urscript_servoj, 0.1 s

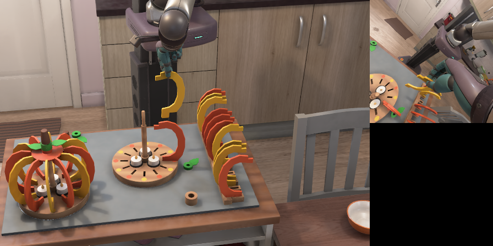R joints -3 48 -38 71 -164 -109 -29, 474 -146 294, -3 12 -99, -99 13 4, 2, tips 15 40 125, 21 57 124, 4 58 127, -10 40 66, -22 39 59. Torso joints 821. Base. Camera 1829 -633 1076, -77 31 -56, 37 93 1
servoj([-0.0592, 0.8318, -0.6582, 1.2321, -2.8582, -1.8993, -0.5059])
rq_move(250)
set_thumb([0.015, 0.040, 0.125])
set_index([0.021, 0.057, 0.124])
set_middle([0.004, 0.058, 0.127])
set_ring([-0.010, 0.040, 0.066])
set_little([-0.022, 0.039, 0.059])
set_torso([0.821])
set_base([0.000, 0.000, 0.0000])

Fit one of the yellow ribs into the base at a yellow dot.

servoj([-0.1618, 0.8771, -0.8026, 1.2609, -2.8869, -1.8458, -0.7449])
rq_move(255)
set_thumb([0.016, 0.050, 0.122])
set_index([0.020, 0.052, 0.123])
set_middle([0.004, 0.054, 0.126])
set_little([-0.021, 0.039, 0.059])
set_torso([0.819])
